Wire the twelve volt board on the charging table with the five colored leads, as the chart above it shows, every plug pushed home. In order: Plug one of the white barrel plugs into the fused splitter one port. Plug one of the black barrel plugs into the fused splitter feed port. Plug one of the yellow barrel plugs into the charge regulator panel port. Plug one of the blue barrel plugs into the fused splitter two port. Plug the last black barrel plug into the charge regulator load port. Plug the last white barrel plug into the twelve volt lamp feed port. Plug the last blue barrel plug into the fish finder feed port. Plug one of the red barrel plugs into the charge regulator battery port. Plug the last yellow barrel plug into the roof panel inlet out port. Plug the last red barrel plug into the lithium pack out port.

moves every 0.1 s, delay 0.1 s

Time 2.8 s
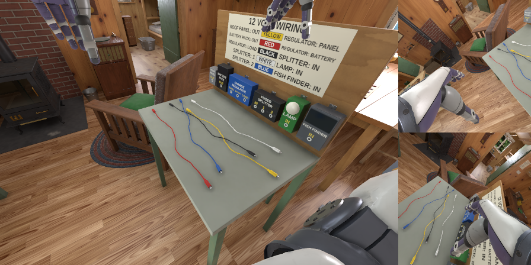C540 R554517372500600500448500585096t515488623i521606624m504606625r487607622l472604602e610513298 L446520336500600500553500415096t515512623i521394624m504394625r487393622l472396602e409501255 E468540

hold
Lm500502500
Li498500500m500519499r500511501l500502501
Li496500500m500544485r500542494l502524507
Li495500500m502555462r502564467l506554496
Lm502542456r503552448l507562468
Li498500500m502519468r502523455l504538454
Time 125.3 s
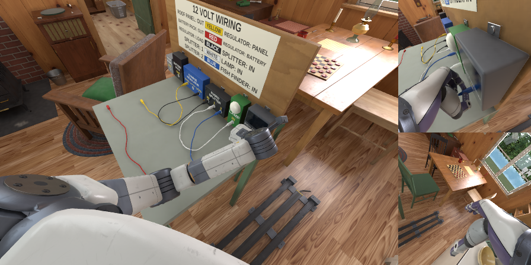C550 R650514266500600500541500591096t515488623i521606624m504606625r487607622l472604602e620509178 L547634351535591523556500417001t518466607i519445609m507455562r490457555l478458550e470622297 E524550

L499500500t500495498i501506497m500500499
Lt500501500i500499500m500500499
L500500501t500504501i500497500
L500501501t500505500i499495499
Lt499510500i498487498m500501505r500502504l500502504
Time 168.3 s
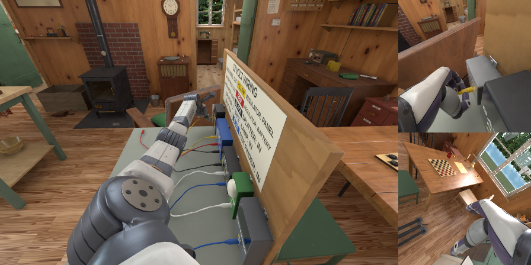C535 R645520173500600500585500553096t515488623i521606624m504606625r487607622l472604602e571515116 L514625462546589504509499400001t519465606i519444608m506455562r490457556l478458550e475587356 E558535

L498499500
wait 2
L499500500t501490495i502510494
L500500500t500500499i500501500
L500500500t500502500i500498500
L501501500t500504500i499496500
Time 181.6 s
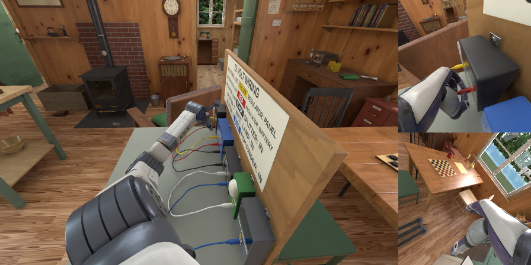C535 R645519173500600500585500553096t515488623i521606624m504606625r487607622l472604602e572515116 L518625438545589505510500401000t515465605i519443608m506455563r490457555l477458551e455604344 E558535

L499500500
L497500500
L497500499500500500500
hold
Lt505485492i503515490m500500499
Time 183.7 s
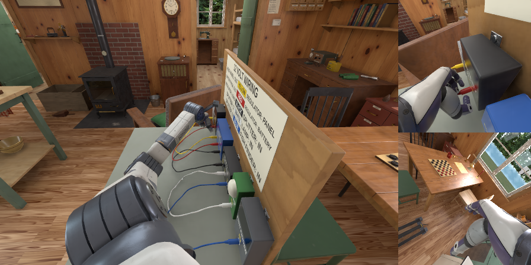C535 R645520173500600500585500553096t515488623i521606624m504606625r487607622l472604602e571515116 L516625438546589504510500400013t517473606i517433607m506457572r490459562l479461556e453604343 E558535

L487481499r500500502
L485481499t499507500i499494500r500500502l500500501
L484481499t498511502i499490500r500500502l500500501
L481481500t498510501l500500501
L474479500t499505500
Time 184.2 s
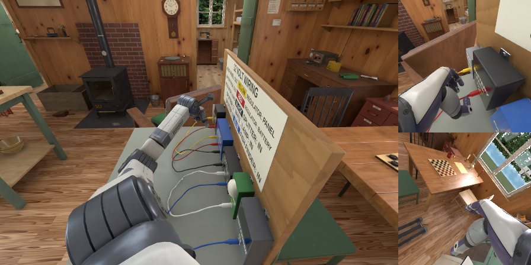C535 R645520173500600500585500553096t515488623i521606624m504606625r487607622l472604602e571515116 L510616438546589505510500400021t517478607i517428608m506457574r490459565l479461559e449601344 E558535

L466476499
L461475498
L462477498
L469481499
L478486499
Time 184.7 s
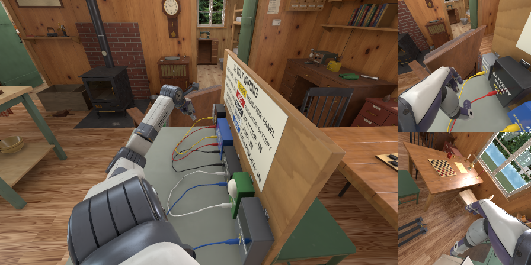C535 R645520173500600500585500553096t515488623i521606624m504606625r487607622l472604602e571515116 L494605437546589505510500400028t516483607i516423607m506457574r490459566l478461559e440598343 E558535

L488493500
Le496497500
hold
hold
hold
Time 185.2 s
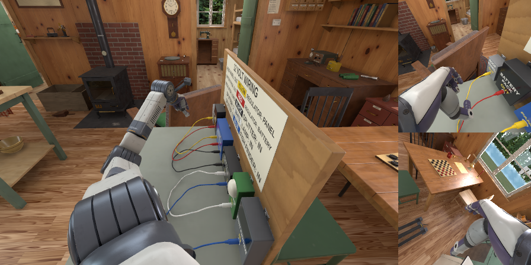C535 R645520173500600500585500553096t515488623i521606624m504606625r487607622l472604602e571515116 L486600437546589504510500400028t516483607i516423607m506457574r490459566l478461559e438596342 E558535

hold
hold
hold
hold
hold
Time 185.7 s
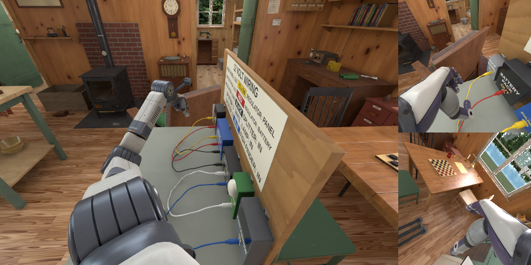C535 R645520173500600500585500553096t515488623i521606624m504606625r487607622l472604602e571515116 L486600437546589504510500400028t516483607i516423607m506457574r490459566l478461559e438596342 E558535

hold
hold
hold
hold
hold
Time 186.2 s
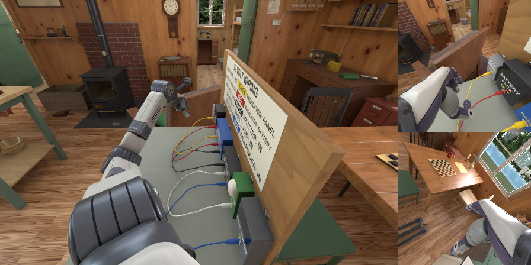C535 R645520173500600500585500553096t515488623i521606624m504606625r487607622l472604602e571515116 L486600437546589504510500400028t516483607i516423607m506457574r490459566l478461559e438596342 E558535

done
